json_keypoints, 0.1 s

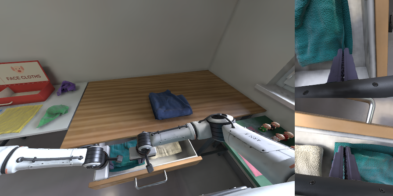R 340 -17 701, 2 10 -99, 0 99 10, 4. L 346 153 701, 11 0 -99, -99 1 -11, 3. Base. Head -12 42. Camera 152 -17 1369, 73 -15 -67, -21 -98 0
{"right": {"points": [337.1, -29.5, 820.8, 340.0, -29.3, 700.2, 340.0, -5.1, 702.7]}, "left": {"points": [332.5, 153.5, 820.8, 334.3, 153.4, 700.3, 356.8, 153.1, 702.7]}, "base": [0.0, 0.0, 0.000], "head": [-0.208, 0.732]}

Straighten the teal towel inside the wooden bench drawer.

{"right": {"points": [336.8, -31.0, 820.8, 339.6, -28.6, 700.5, 339.7, -8.7, 702.5]}, "left": {"points": [331.7, 153.7, 820.7, 334.6, 153.6, 700.3, 354.5, 153.4, 702.4]}, "head": [-0.206, 0.731]}
